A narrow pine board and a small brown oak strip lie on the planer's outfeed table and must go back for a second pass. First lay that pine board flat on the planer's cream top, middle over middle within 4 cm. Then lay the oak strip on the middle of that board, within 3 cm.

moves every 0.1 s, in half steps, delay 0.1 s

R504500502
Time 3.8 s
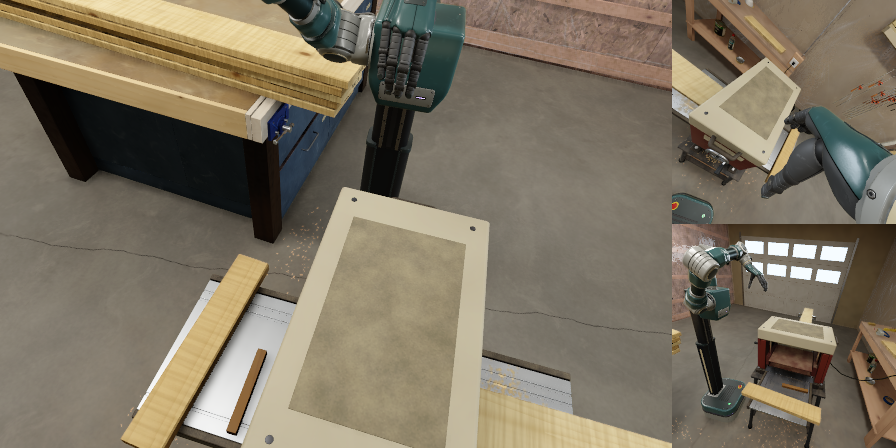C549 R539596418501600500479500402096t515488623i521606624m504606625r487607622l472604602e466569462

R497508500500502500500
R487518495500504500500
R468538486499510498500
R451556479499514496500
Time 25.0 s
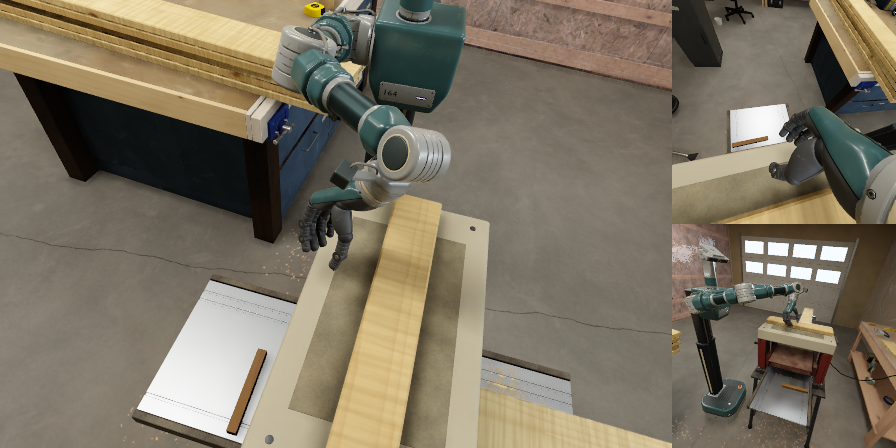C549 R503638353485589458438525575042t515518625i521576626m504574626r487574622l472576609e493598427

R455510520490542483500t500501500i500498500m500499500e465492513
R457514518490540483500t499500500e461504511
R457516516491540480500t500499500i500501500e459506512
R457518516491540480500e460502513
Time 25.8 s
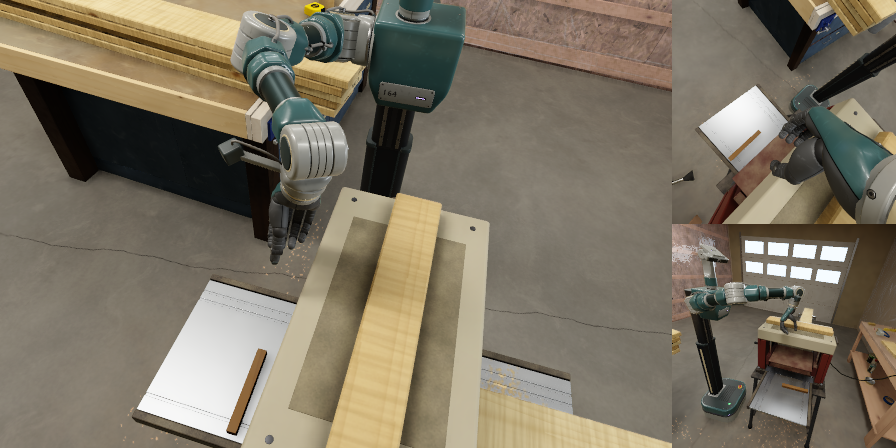C549 R485644358483588455497545589037t515521624i521573625m504573625r487573622l472576609e475598434

R464528508494540477500
R466530507495540479500
R469532505495540479500
R471536504497540478500
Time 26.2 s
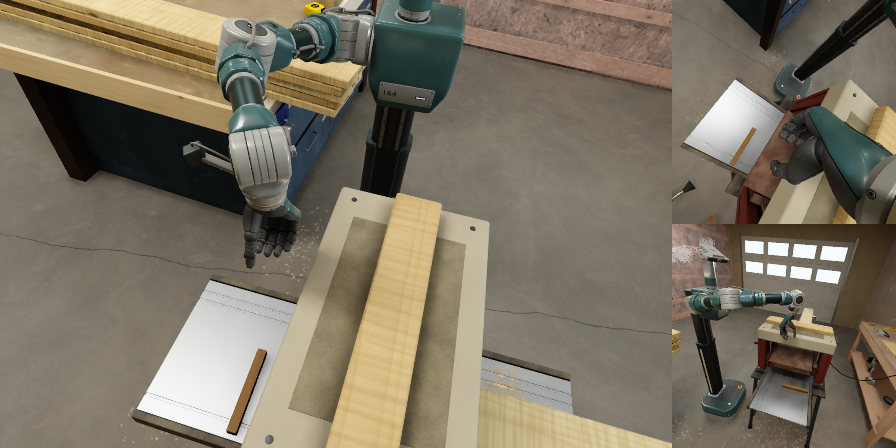C549 R477650359484588456528547584037t515521624i521573625m504573625r487573622l472576609e467602437

R472536502497540478500
R474538501499540478500
R476540500499540478500
R479542498499540478500
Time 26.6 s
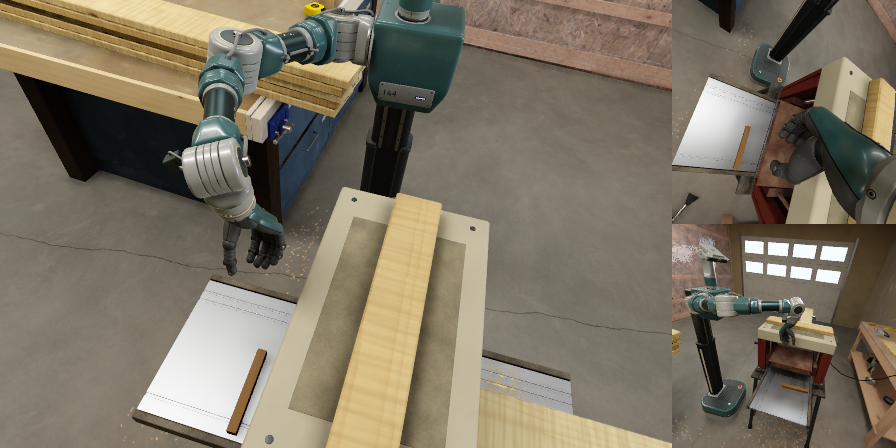C549 R471658359486590459557541571037t515521624i521573625m504573625r487573622l472576609e461608439

R480542497499540478500
R485544496501540480500
R487546495501540480500
R490548493502542479500
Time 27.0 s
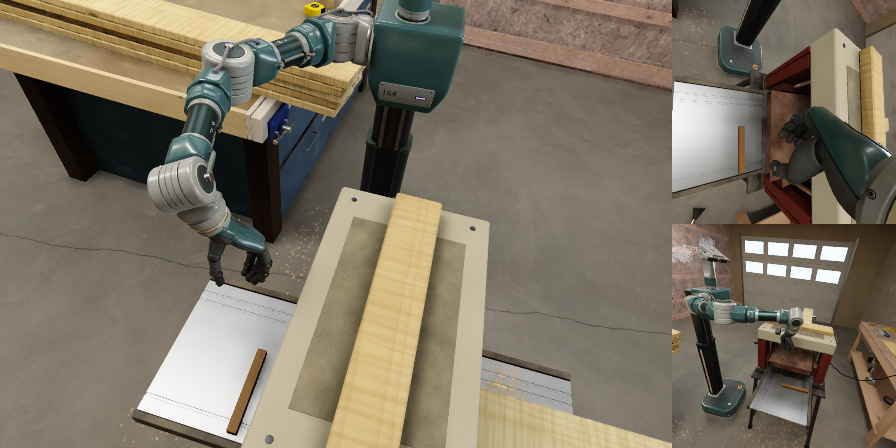C549 R466667358489592463580531551037t515521624i521573625m504573625r487573622l472576609e457615441

R490550493502542479500
R496550491502542482500
R497552490500540483500
R502552489500542483500
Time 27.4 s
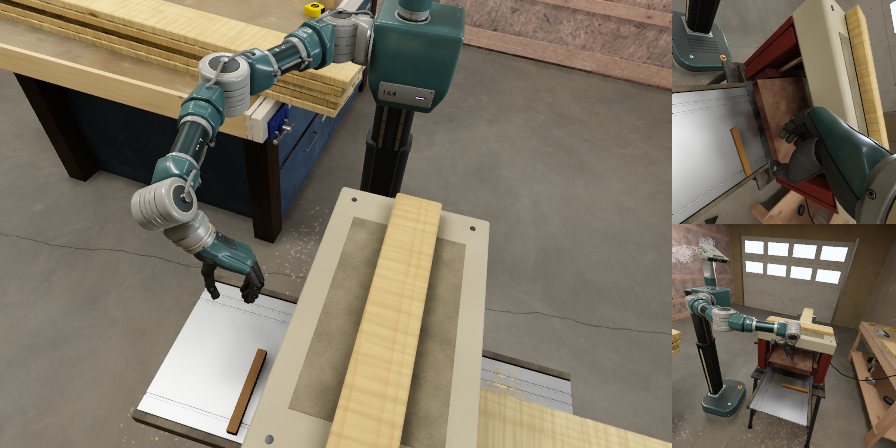C549 R463677356492594468595517526037t515521624i521573625m504573625r487573622l472576609e455623442

R502556489500542483500
R506558488499542481500
R510560486497542482500
R511558485498540484500
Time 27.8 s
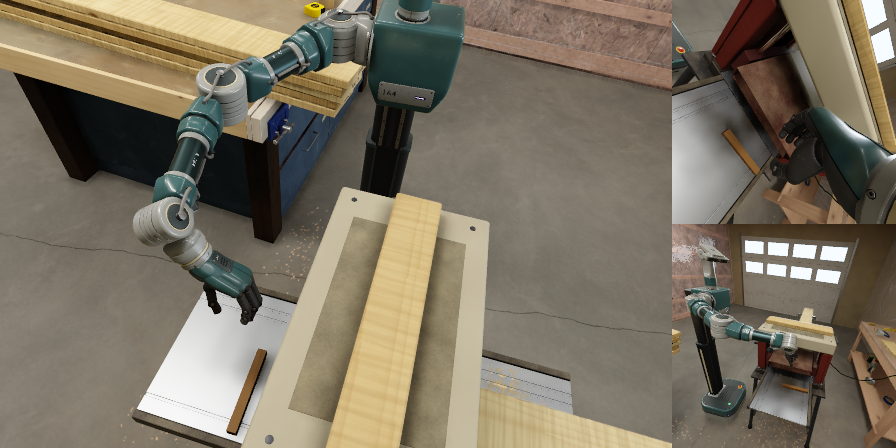C549 R463688353495595470600505498037t515521624i521573625m504573625r487573622l472576609e453630445

R514556485498536487500
R514548488499524491500
R511536492497514495500
R509518496
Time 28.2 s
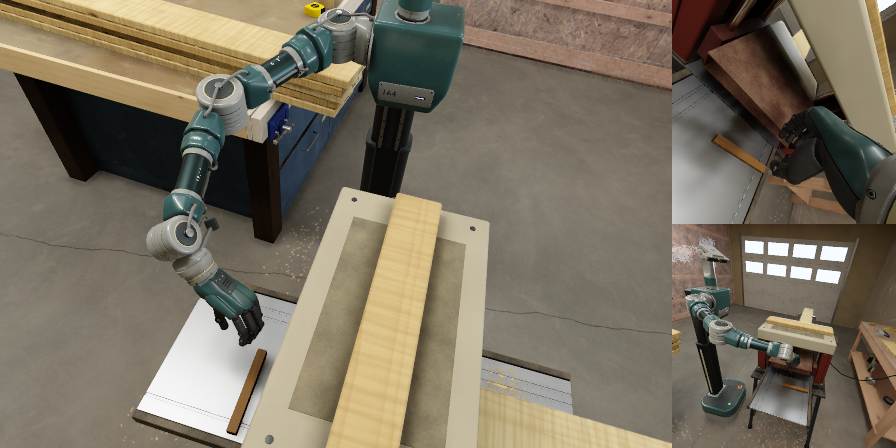C549 R465700350497596471596495473037t515521624i521573625m504573625r487573622l472576609e452637447

hold
R504498502500500500500
hold
hold
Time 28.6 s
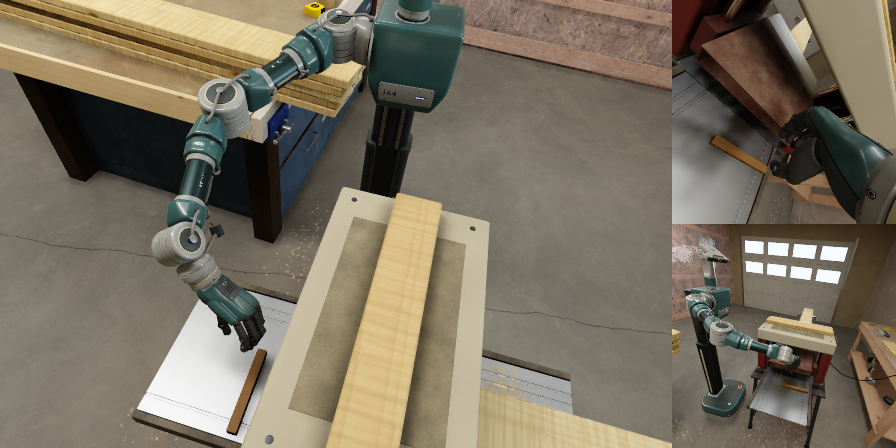C549 R466702349497595470596494471037t515521624i521573625m504573625r487573622l472576609e452639447

R502502503
R502510503e507516495
R502524503e507530495
R504540502e507542495
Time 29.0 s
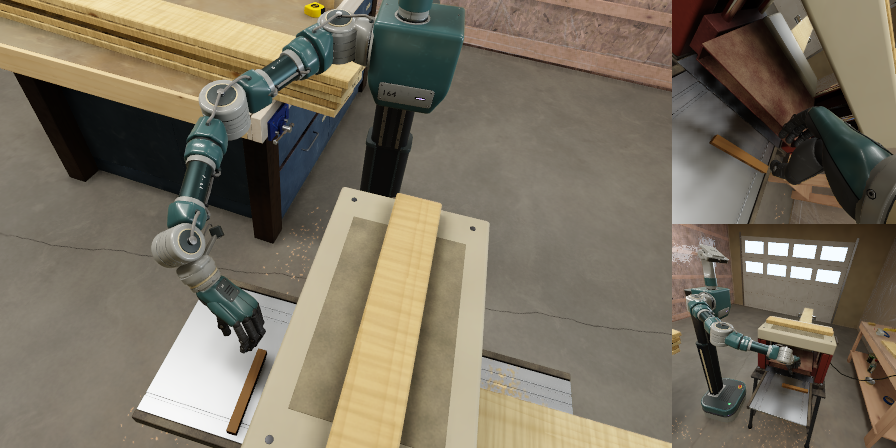C549 R466704349497595470595494471037t515521624i521573625m504573625r487573622l472576609e453640446

R504550502e508550494
R502550503e508550494
R502538503e505542497
R502538503e505542497
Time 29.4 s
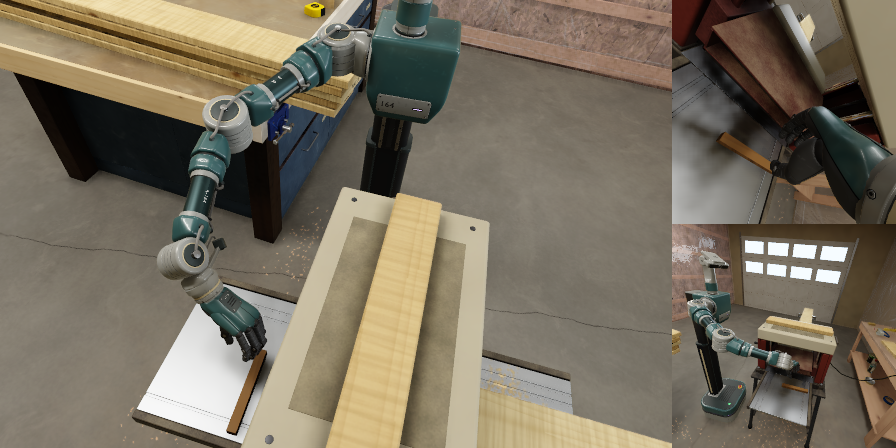C549 R466714349497595470596494471037t515521624i521573625m504573625r487573622l472576609e453649446

R502538503e505544497
R502540503e507546495
R504534502e505540497
R504536502e504542495
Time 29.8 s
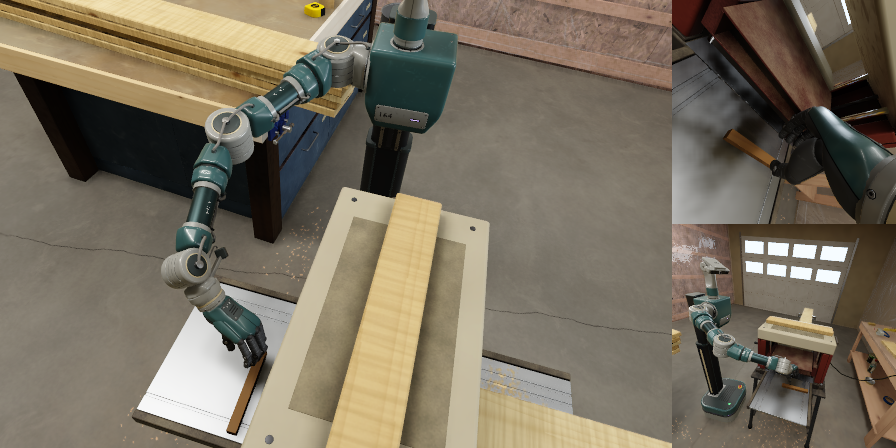C549 R466722349497595470596494471037t515521624i521573625m504573625r487573622l472576609e453657446

R502540503e504546495
R502542503e505548497
R502540503e505546497
R502538503e504542495
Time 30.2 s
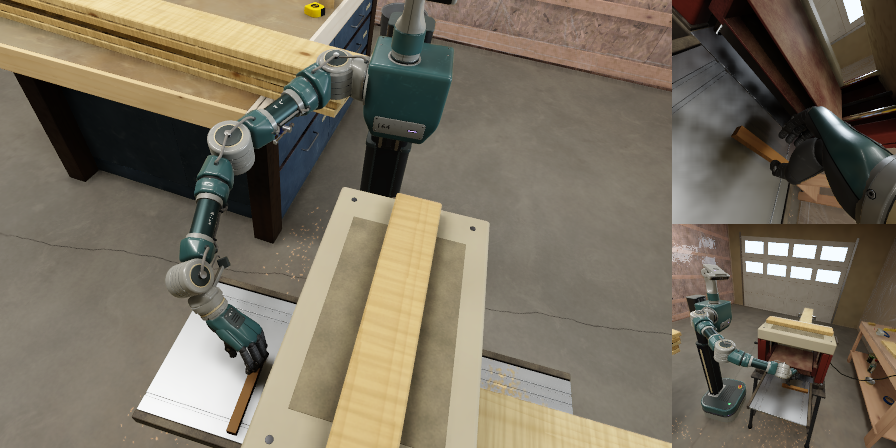C549 R466730349497595470595494471037t515521624i521573625m504573625r487573622l472576609e453665446

R502538503e504544495
R502528503e500542497
R504514502
hold
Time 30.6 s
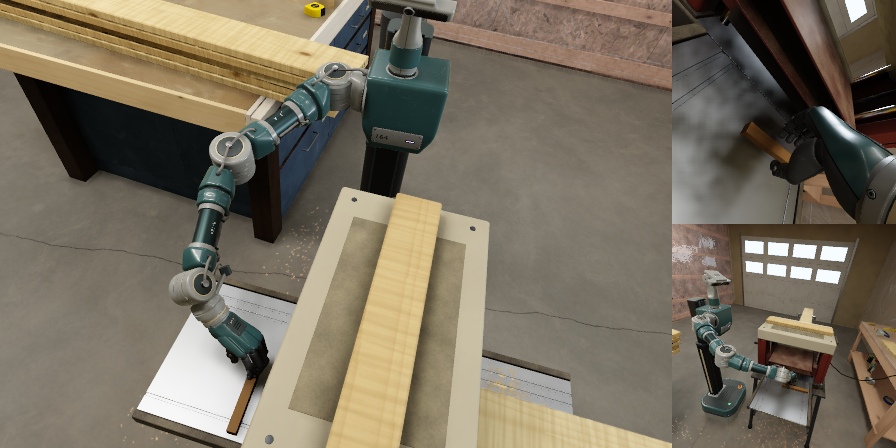C549 R466737349497595470596494471037t515521624i521573625m504573625r487573622l472576609e453673446

hold
hold
hold
hold
R509510499
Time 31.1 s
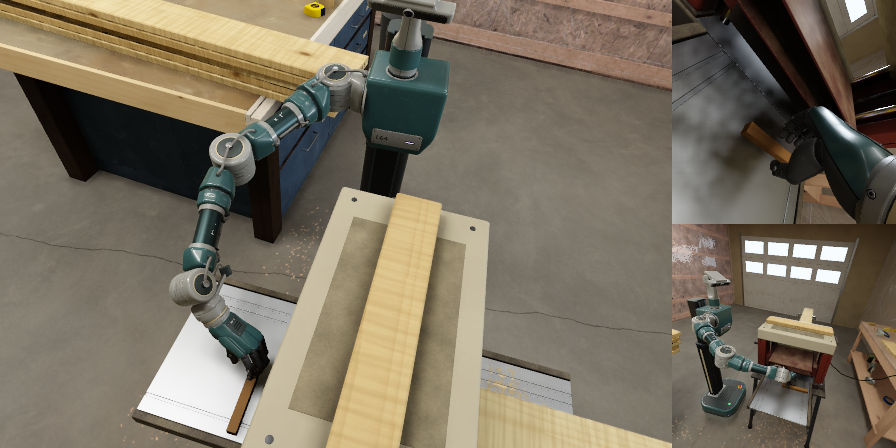C549 R466737349497595470596494471037t515521624i521573625m504573625r487573622l472576609e453674446

R515522497500500503500
R519536496
R519540496t500502500i500498500m500497500r500497500l500497500
R516536498t500504500i500496500m500495500r500495500l500494500
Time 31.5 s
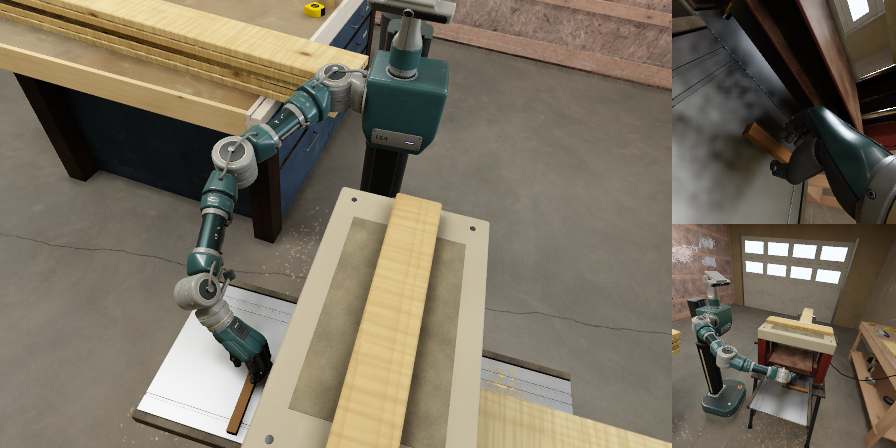C549 R468741348496595470596495471037t515521624i521573625m504573625r487573622l472576609e454676445

R512526499t500504500i500496500m500495500r500495500
R506514501t500504500i500496500m500495500r500495500l500495500
Rt500503500i500496500m500495500r500495500l500495500
Rt500503500i500496500m500495500r500495500l500495500
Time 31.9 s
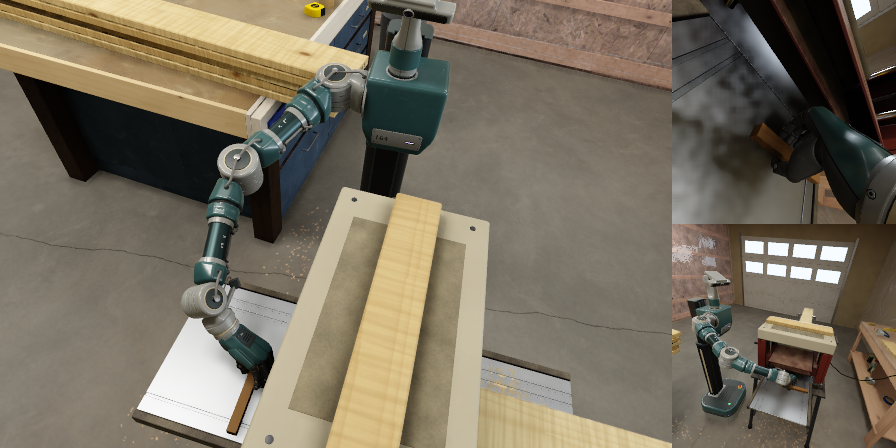C549 R470747347496595470596495471028t515525624i521569625m504567625r487568622l472570609e457679444

Rt500503500i500496500m500494500r500495500l500495500
Rt500504500i500496500m500494500r500495500l500495500
R504500502t500499500i500496500m500499499r500494500l500495500
Ri500496500r500500499l500495500
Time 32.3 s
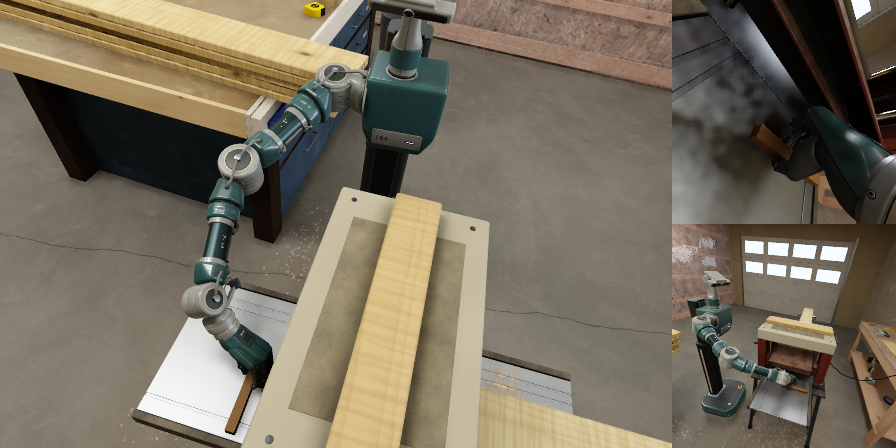C549 R470747347496595470596495471020t515527624i521564625m504561626r487562622l472563609e457679443

Ri500495500m500501499r500501499l500495500
Ri500495500l500495500
Rt501505499i500499499m500499500l500499500
Rt502515497i500495498m500497499r500499500l500501500
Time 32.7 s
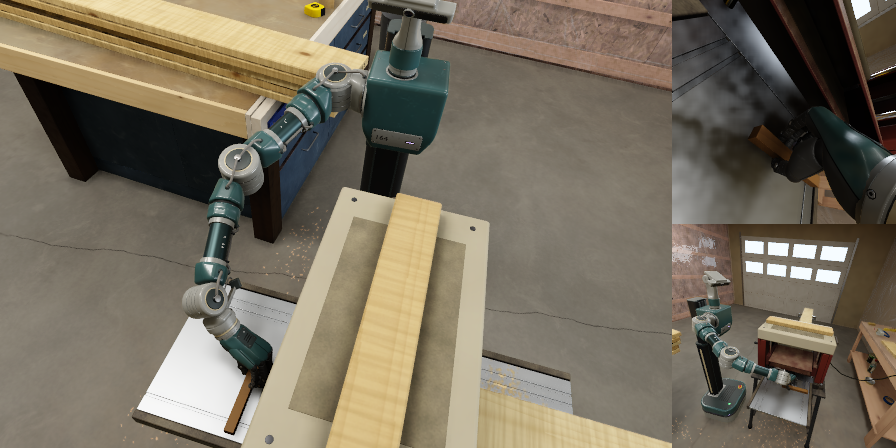C549 R470747347496595470596495471021t514525624i521559626m504562625r487562621l472557609e457679443

Rt503524493i500491496m500495498r501498500
Rt502524492i499488495m500494497
R498492504t502524492i499486495m500493497r501497499l500499500
R492478506
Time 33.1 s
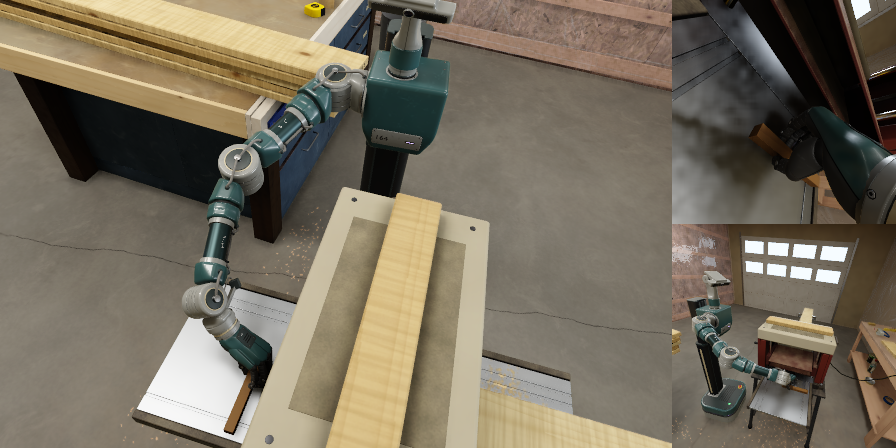C549 R470747347496595470596495471017t515529624i521560625m504561625r488561622l472558609e457679443

R485454506t501519494i500487496m500494498r500497499
R484432509t501516496i500489497m501495499r500499500
R486426508
R492438506t501519495i499488496m501494498r500499500
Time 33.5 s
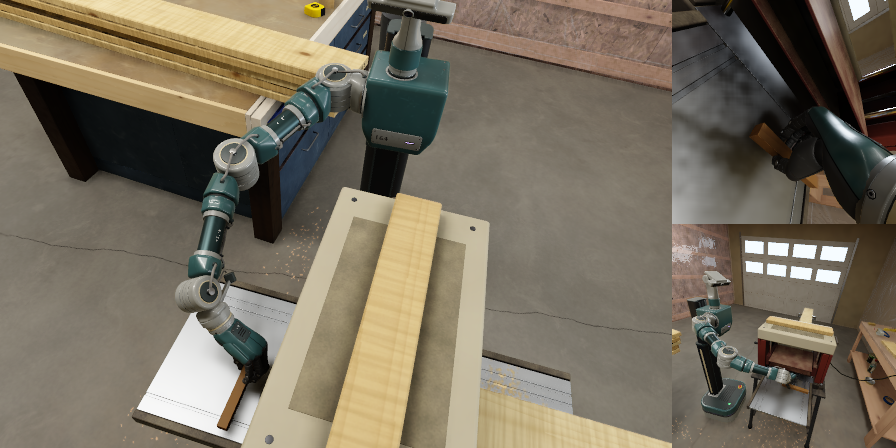C549 R467740348496595470596495471017t515529624i521560626m504561625r488561621l472557609e454675445

R498460504t501521493i499487495m500493497r500498499
Rt502524492i499486495r500497499
hold
Rr500499500
